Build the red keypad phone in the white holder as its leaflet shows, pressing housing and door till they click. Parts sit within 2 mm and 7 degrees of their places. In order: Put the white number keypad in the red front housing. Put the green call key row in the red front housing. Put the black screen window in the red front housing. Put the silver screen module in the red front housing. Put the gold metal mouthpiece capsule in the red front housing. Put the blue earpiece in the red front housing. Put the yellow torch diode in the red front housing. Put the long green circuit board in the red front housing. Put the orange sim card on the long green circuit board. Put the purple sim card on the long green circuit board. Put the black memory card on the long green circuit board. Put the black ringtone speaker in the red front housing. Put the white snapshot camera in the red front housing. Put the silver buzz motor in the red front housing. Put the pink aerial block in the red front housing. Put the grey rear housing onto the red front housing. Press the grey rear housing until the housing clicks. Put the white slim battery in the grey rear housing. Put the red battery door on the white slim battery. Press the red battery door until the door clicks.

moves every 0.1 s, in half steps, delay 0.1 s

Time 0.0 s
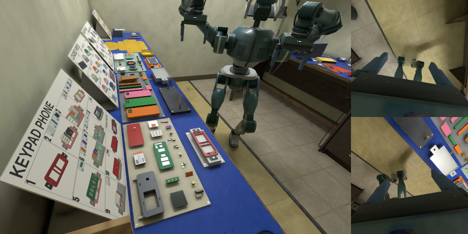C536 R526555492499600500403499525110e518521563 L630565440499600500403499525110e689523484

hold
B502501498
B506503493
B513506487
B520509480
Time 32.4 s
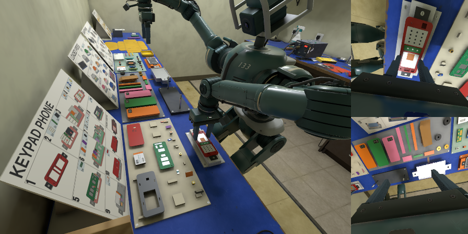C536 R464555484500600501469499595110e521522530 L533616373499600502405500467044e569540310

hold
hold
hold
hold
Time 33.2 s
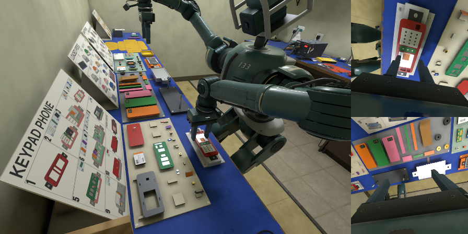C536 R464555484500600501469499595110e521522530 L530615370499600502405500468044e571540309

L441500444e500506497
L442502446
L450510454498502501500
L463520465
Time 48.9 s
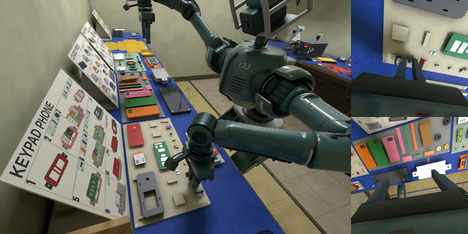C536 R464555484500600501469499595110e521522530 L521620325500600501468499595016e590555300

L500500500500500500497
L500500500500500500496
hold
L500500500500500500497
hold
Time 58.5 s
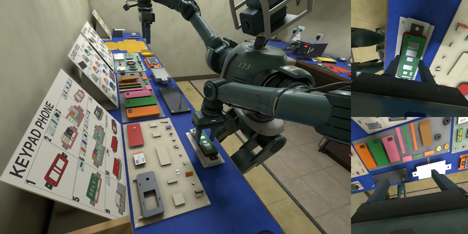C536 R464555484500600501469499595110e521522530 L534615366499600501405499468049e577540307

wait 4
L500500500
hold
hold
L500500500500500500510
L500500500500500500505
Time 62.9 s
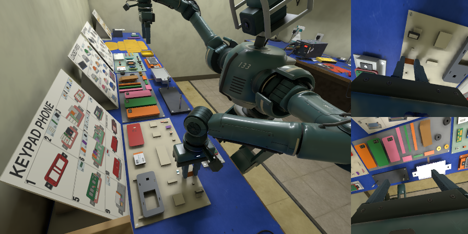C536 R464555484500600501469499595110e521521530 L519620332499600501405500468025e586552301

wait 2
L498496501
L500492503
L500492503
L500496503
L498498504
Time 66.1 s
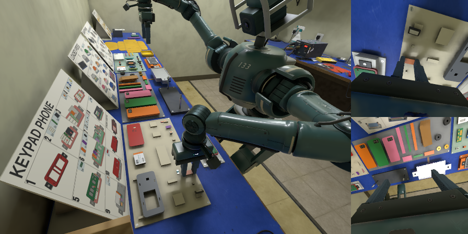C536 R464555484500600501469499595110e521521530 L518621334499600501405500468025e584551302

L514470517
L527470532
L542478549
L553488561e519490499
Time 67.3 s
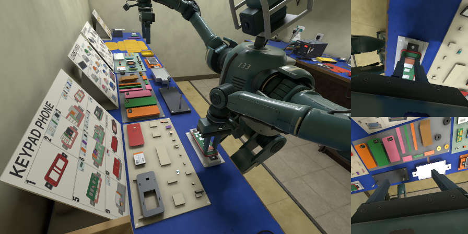C536 R464555484500600501469499595110e521522530 L538615357499600502405500469025e588549302

L500500500
hold
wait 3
L500500500500500500505
hold
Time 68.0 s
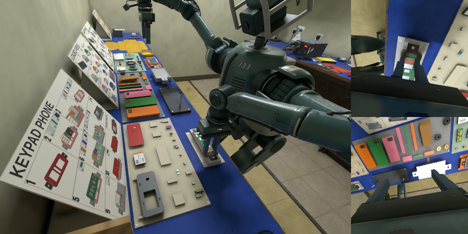C536 R464555484500600501469499595110e521522530 L538616357500600502405500469025e588549302

hold
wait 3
L500490500
L497482502
L483484514
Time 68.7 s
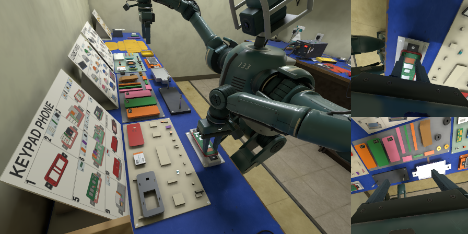C536 R464555484500600501469499595110e521522530 L538615357500600502405500469030e588549302

L465492530500498500500e447468518
L447496547500496500500
L434498556
L431500561501496502500
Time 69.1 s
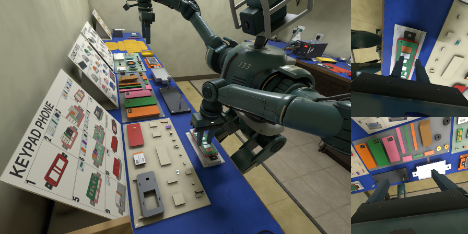C536 R464555484500600501469499595110e521521530 L531613363500600502405500467030e578543306

L431502561501496502500
L431506561501496502500e417484556
L431508561500496500500
L432512560500496500500
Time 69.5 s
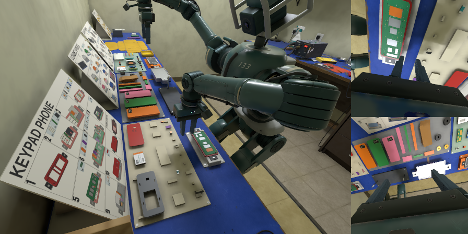C536 R464555484500600501469499595110e521521530 L516613376500600502406500465030e558539317

L434518559501496502500
L443520550500496503500
L456514538
L478508521501498502500
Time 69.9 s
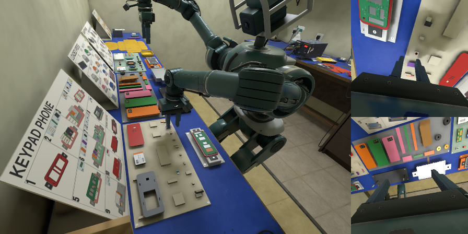C536 R464555484500600501469499595110e521521530 L504616387500600502407501462030e543541330

L493502505
hold
hold
hold
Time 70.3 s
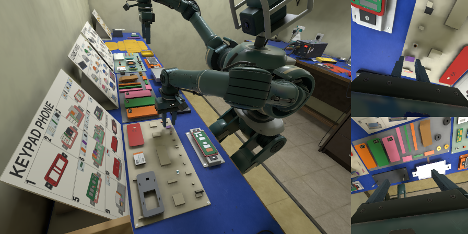C536 R464555484500600501469499595110e521521530 L499617391499600502408500461030e541542332

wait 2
L500508500
L499516498
L499516498
L500510500
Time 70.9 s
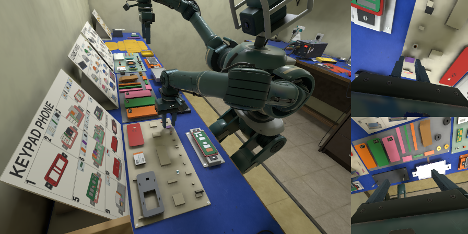C536 R464555484500600501469499595110e521521530 L499619391499600502408500461030e541542332

hold
hold
L498500501500500500497
L498500501500500500496
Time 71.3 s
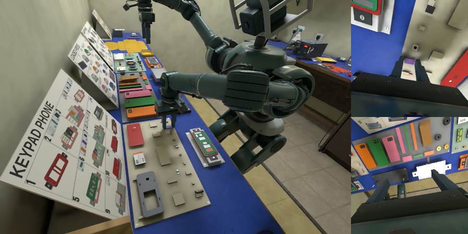C536 R464555484500600501469499595110e521521530 L499620391499600502408500461030e540543332

L500500500
L500500500500500500497
hold
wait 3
L500486500500500500496
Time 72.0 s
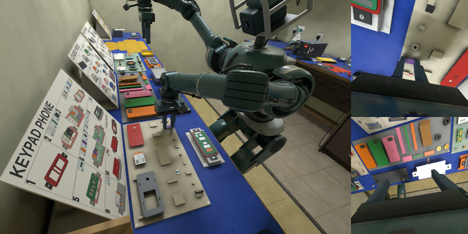C536 R464555484500600501469499595110e521521530 L499620391499600502408500461024e540543332

L505474497500502500509
L520474483
L540482467500502500500e537482466
L560484450500502500500
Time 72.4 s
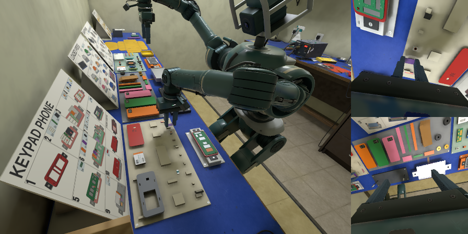C536 R464555484500600501469499595110e521521530 L501616390499600502408500462024e543541330

L577484439499504498500
L583486434499504498500
L583492434499504498500
L583498434499506498500
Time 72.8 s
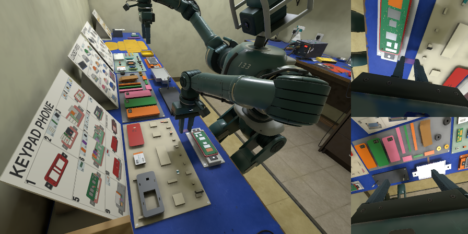C536 R464555484500600501469499595110e521521530 L518613375499600502407499464024e558539317

L580502436e597516451
L570504446499504498500
L553506460
L528512478
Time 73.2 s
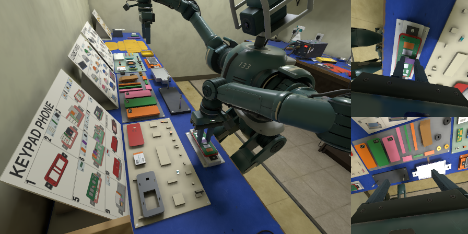C536 R464555484500600501469499595110e521522530 L534613363499600502405499468024e578543306

L509516491
hold
L500504500
hold
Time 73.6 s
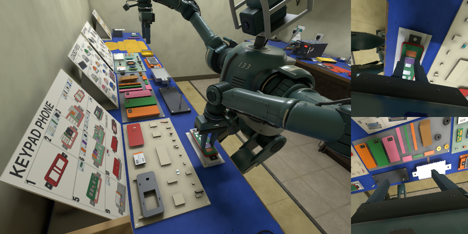C536 R464555484500600501469499595110e521521530 L536616361499600501405500468024e582546304

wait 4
L500500500500500500510
L500500500500500500505
hold
hold
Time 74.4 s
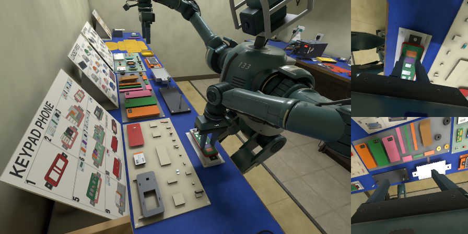C536 R464555484500600501469499595110e521521530 L536616361499600501405500468029e582546304

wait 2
L480490502
L456484504
L435490509502498499500
L422496511500496500494
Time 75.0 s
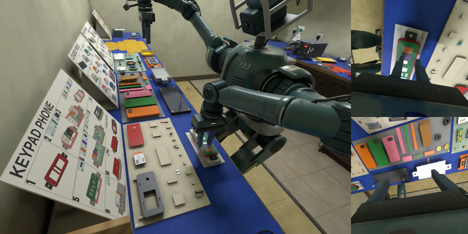C536 R464555484500600501469499595110e521521530 L532614362499600501405500468029e579544305

L416500510e435488529
L418504509501498502500e440492530
L431518507501498502500e448500527
L447532505
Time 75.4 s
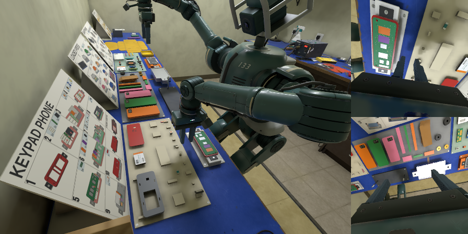C536 R464555484500600501469499595110e521521530 L515614364500600501406500466023e565542311

L471526504
hold
hold
L502500499500498500500
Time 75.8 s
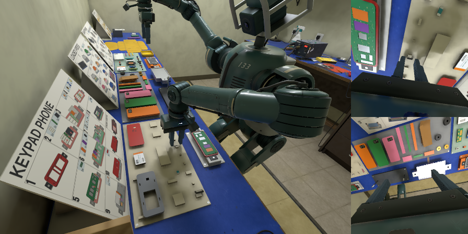C536 R464555484500600501469499595110e521521530 L507618365500600501406500465023e559544314

hold
hold
hold
L500506500
L500514500500498500500
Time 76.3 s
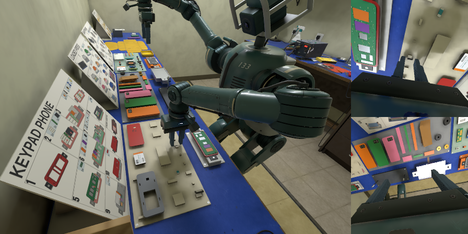C536 R464555484500600501469499595110e521521530 L507619365500600501407500464023e559544314

L500514500
L500510500
hold
hold
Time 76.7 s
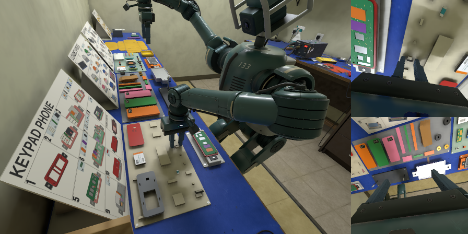C536 R464555484500600501469499595110e521521530 L507621365500600501407500463023e559545314

L498500501500500500497
hold
L500500500500500500497
hold
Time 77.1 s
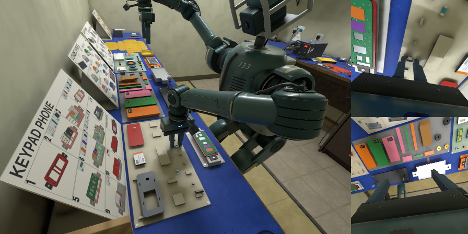C536 R464555484500600501469499595110e521521530 L507621365500600501407500463020e558545314

L500500500500500500497
hold
L500500500500500500497
hold
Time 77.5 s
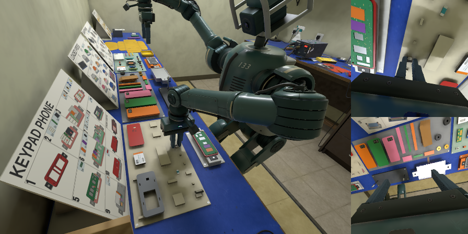C536 R464555484500600501469499595110e521521530 L507621365500600501407500463015e558545314

hold
L499500498500500500497
hold
hold
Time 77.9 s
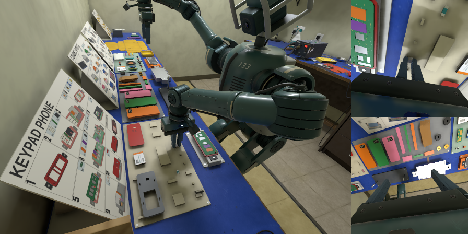C536 R464555484500600501469499595110e521521530 L508621365500600502407500463011e559545314

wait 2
L497500500501500502513
hold
L499500498500500500500
hold
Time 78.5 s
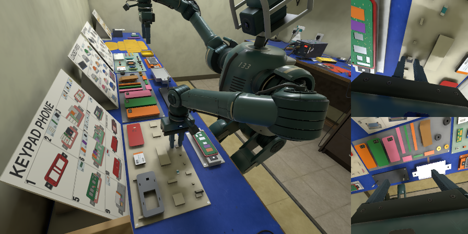C536 R464555484500600501469499595110e521521530 L507621365499600502407500464024e559545314

L500494500
L500484500
L501482502
hold
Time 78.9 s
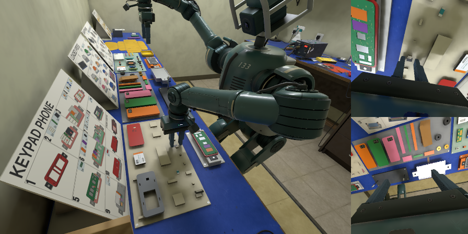C536 R464555484500600501469499595110e521521530 L507619365499600502407500463024e559544314

L500498500
hold
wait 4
L477502499500506500483
L457504498500510500500
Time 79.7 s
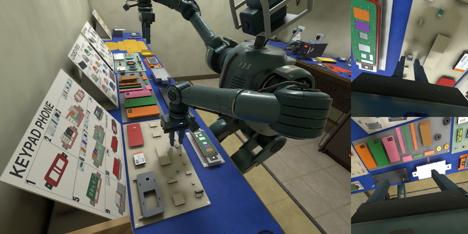C536 R464555484500600501469499595110e521521530 L507618365500600502407500464022e559544314

L467504499
hold
hold
hold
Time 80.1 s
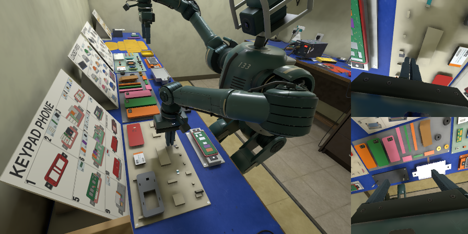C536 R464555484500600501469499595110e521521530 L501619364500600502405500468004e556545316

hold
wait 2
L500482500500502500540
L500464500500502500540
L500446500500500500540e511472505
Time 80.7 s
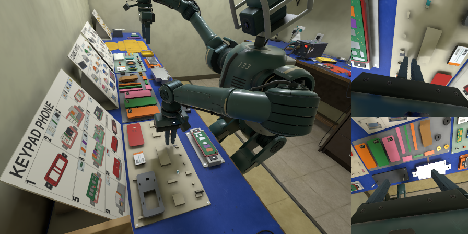C536 R464555484500600501469499595110e521521530 L501616364500600502405500468014e556544316

L499440498500498500540
L497442500500500500540
L500456500500500500538
L502476499
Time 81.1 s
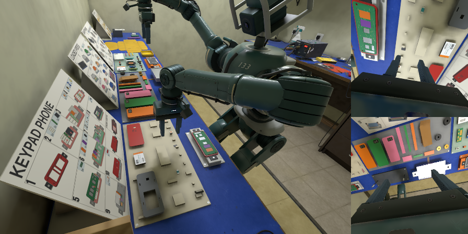C536 R464555484500600501469499595110e521522530 L501604364499600502405500468050e558539317

L500494500
hold
hold
hold
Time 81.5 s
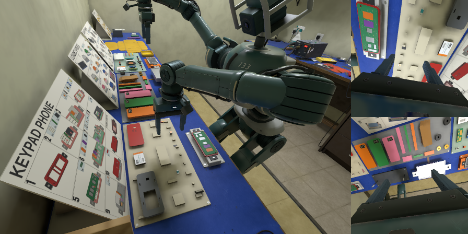C536 R464555484500600501469499595110e521522530 L501603364499600502405500468075e559538317

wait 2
L500516500500500500460
L500536500500500500460
L500554500500500500460
L500562500500500500460
L500556500500500500460
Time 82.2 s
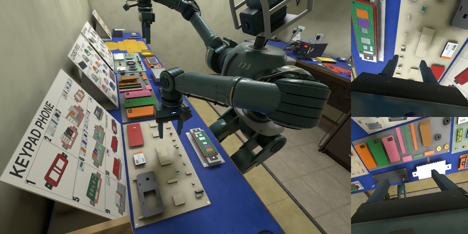C536 R464555484500600501469499595110e521522530 L501609364499600502405500468053e558541316

L500542500500500500463
L501524502
hold
hold
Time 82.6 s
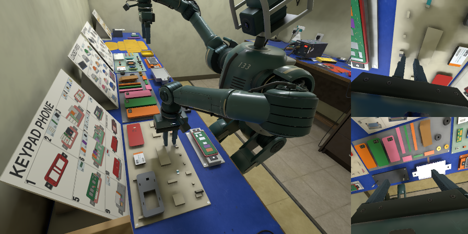C536 R464555484500600501469499595110e521522530 L501619364500600502405500468017e556545316

hold
hold
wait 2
L499506498500498500500e500494503
L499512498500496500500
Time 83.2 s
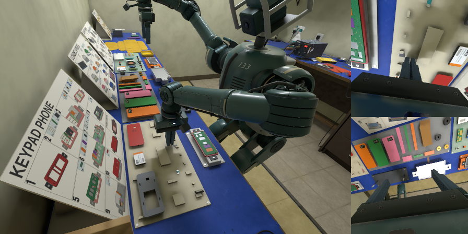C536 R464555484500600501469499595110e521522530 L501619365500600502405500468003e556545316

L500514500
L500512500
L500506500
hold
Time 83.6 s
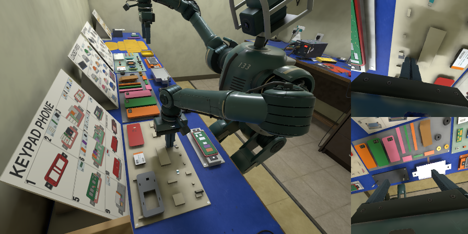C536 R464555484500600501469499595110e521522530 L501622364500600502406500466003e555545317

L503500500
L506500501
L508500501
L511500505
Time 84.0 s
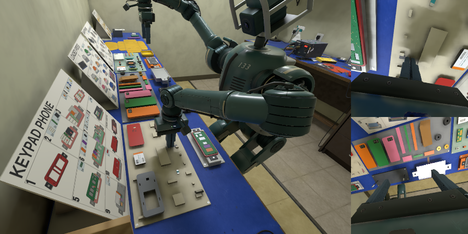C536 R464555484500600501469499595110e521522530 L502622365500600502406500466003e555545316

L513500505
L516500506
L516500506
L516500506
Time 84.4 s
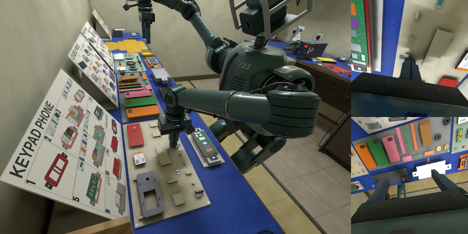C536 R464555484500600501469499595110e521522530 L505622366500600502406500466003e556545316

L513502505
L510500503
L507500503500500500500
hold
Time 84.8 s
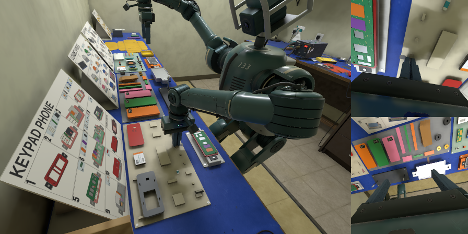C536 R464555484500600501469499595110e521522530 L508622367499600502406500466003e558545315

L500496500
L497492500
hold
hold
